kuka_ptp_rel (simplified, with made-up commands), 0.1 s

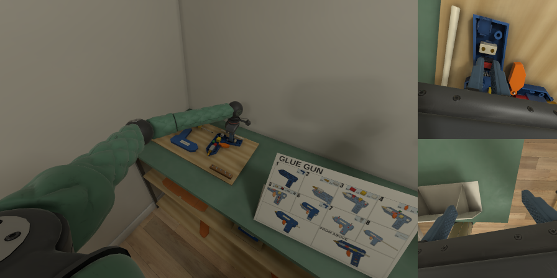R joints 102 81 -89 110 -84 100 -150, 645 -560 1168, 0 0 -100, 0 -100 0, 110. L joints 67 31 -75 79 70 -88 -52, 900 148 842, 0 -1 -100, -99 14 0, 13. Torso joints 712. Base. Head 20 40. Camera 143 25 1480, 71 26 -65, 34 -94 -1

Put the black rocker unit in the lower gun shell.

L: PTP_REL {A1 -0.09, A2 -0.02, A3 -0.03, A4 -0.02, A5 -0.06, A6 0.08, A7 0.00}
L: GRIP(8.7)
